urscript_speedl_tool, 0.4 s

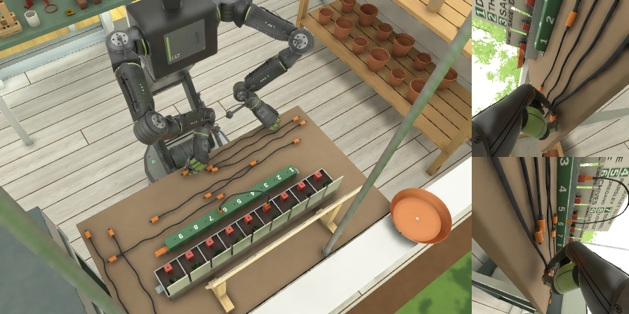R -149 1376 796, -65 61 -45, 55 -2 -83, 2, tips 16 35 124, 17 58 126, 7 45 63, -10 43 56, -22 42 51. L 192 1388 1035, 45 84 32, -58 0 81, 10, tips 15 -29 124, 15 -65 126, 6 -43 74, -10 -40 66, -21 -39 60. Base. Camera 2206, 2 85 53, 100 -3 0

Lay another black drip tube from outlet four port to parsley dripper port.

speedl(in_tool([0.000, 0.000, 0.000, 0.00, 0.00, 0.00]), a=5) # right
rq_move(255) # right
set_thumb([0.000, 0.000, 0.000]) # right
set_index([0.000, 0.000, 0.000]) # right
set_middle([0.000, 0.000, 0.000]) # right
set_ring([0.000, 0.000, 0.000]) # right
set_little([0.000, 0.000, 0.000]) # right
speedl(in_tool([-0.003, -0.001, -0.001, 0.00, 0.00, 0.00]), a=5) # left
rq_move(255) # left
set_thumb([0.000, -0.009, 0.000]) # left
set_index([0.001, 0.011, -0.001]) # left
set_middle([0.000, 0.000, 0.000]) # left
set_ring([0.000, 0.000, 0.000]) # left
set_little([0.000, 0.000, 0.000]) # left
set_base([0.000, 0.000, 0.000])
